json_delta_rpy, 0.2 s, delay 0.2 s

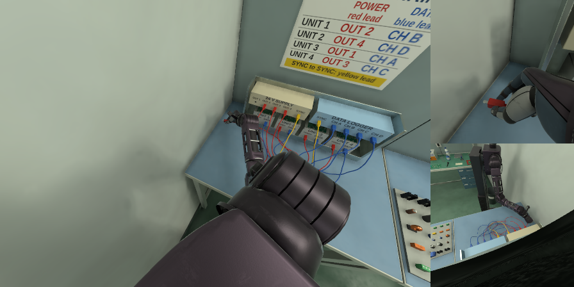R 454 -500 933, 56 25 -79, 41 -91 0, 3, tips 13 27 104, 13 49 105, 6 37 56, -8 34 51, -18 33 45. Base. Head -45 55. Camera 101 -55 1525, 41 -40 -82, -71 -71 0

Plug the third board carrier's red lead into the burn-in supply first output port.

{"arm": {"position": {"x": -11.3, "y": 10.4, "z": 19.3}, "rotation": {"roll": -0.4, "pitch": 0.3, "yaw": -7.9}, "grip": 0.00, "thumb": {"thumb_x": 0.6, "thumb_y": 3.6, "thumb_z": -1.8}, "index": {"index_x": 0.2, "index_y": -2.4, "index_z": -1.5}, "middle": {"middle_x": 0.0, "middle_y": 0.5, "middle_z": -1.4}, "ring": {"ring_x": 0.0, "ring_y": 0.8, "ring_z": -1.6}, "little": {"little_x": 0.0, "little_y": 0.2, "little_z": -1.3}}}
